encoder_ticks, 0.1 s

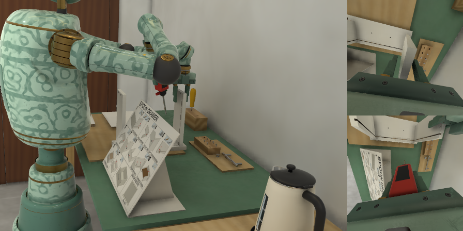R joints 85 35 -63 126 133 -139 -149, 399 -121 352, 27 5 -96, 92 29 27, 42. L joints 78 5 -66 62 109 -125 5, 553 39 230, 0 0 -100, 100 0 0, 41. Torso joints 394. Base. Camera -81 -1507 644, 35 89 -28, 94 -35 7
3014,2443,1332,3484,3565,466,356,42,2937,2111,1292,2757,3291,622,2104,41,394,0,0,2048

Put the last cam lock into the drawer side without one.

3012,2431,1343,3471,3542,465,351,32,2975,2113,1289,2764,3348,584,2140,41,394,0,0,2048
